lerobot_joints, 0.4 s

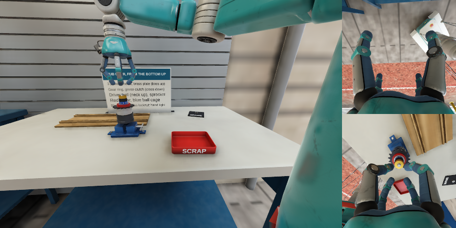R joints 89 50 -66 74 95 -100 159, 551 -238 199, 0 1 -100, -44 -90 -1, 35, tips 0 -24 123, 24 0 123, 0 24 123, -24 0 123. L joints 64 51 -42 101 -99 109 -34, 472 249 130, 0 0 -100, 0 -100 0, 126, tips 0 73 123, 73 0 123, 0 -73 123, -73 0 123. Torso joints 431. Base. Head -46 18. Camera 142 -67 217, 66 -68 -32, -72 -70 0
{"right_j1.pos": 89.4, "right_j2.pos": 50.0, "right_j3.pos": -66.0, "right_j4.pos": 74.2, "right_j5.pos": 95.4, "right_j6.pos": -99.6, "right_j7.pos": 159.5, "right_grip.pos": 28, "right_thumb_x.pos": 0.0, "right_thumb_y.pos": -24.2, "right_thumb_z.pos": 123.2, "right_index_x.pos": 24.0, "right_index_y.pos": 0.0, "right_index_z.pos": 123.1, "right_middle_x.pos": 0.0, "right_middle_y.pos": 24.1, "right_middle_z.pos": 122.9, "right_ring_x.pos": -23.9, "right_ring_y.pos": 0.0, "right_ring_z.pos": 123.1, "left_j1.pos": 63.9, "left_j2.pos": 51.2, "left_j3.pos": -41.9, "left_j4.pos": 100.6, "left_j5.pos": -98.8, "left_j6.pos": 109.3, "left_j7.pos": -33.8, "left_grip.pos": 100, "left_thumb_x.pos": 0.0, "left_thumb_y.pos": 72.7, "left_thumb_z.pos": 123.1, "left_index_x.pos": 72.8, "left_index_y.pos": 0.0, "left_index_z.pos": 123.1, "left_middle_x.pos": 0.0, "left_middle_y.pos": -72.8, "left_middle_z.pos": 123.1, "left_ring_x.pos": -72.8, "left_ring_y.pos": 0.0, "left_ring_z.pos": 123.1, "t1.pos": 430.6, "forward.pos": 0.0, "left.pos": 0.0, "turn_left.pos": 0.0, "pan.pos": -45.7, "tilt.pos": 18.4}

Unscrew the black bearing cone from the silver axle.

{"right_j1.pos": 85.5, "right_j2.pos": 49.4, "right_j3.pos": -66.8, "right_j4.pos": 76.0, "right_j5.pos": 93.0, "right_j6.pos": -96.0, "right_j7.pos": 162.9, "right_grip.pos": 28, "right_thumb_x.pos": 0.0, "right_thumb_y.pos": -24.3, "right_thumb_z.pos": 123.2, "right_index_x.pos": 24.6, "right_index_y.pos": 0.0, "right_index_z.pos": 123.0, "right_middle_x.pos": 0.0, "right_middle_y.pos": 24.4, "right_middle_z.pos": 123.0, "right_ring_x.pos": -24.6, "right_ring_y.pos": 0.0, "right_ring_z.pos": 123.0, "left_j1.pos": 63.9, "left_j2.pos": 51.2, "left_j3.pos": -41.9, "left_j4.pos": 100.5, "left_j5.pos": -98.8, "left_j6.pos": 109.3, "left_j7.pos": -33.8, "left_grip.pos": 100, "left_thumb_x.pos": 0.0, "left_thumb_y.pos": 72.7, "left_thumb_z.pos": 123.1, "left_index_x.pos": 72.8, "left_index_y.pos": 0.0, "left_index_z.pos": 123.1, "left_middle_x.pos": 0.0, "left_middle_y.pos": -72.8, "left_middle_z.pos": 123.1, "left_ring_x.pos": -72.8, "left_ring_y.pos": 0.0, "left_ring_z.pos": 123.1, "t1.pos": 430.6, "forward.pos": -0.3, "left.pos": 0.0, "turn_left.pos": 0.0, "pan.pos": -45.7, "tilt.pos": 18.4}
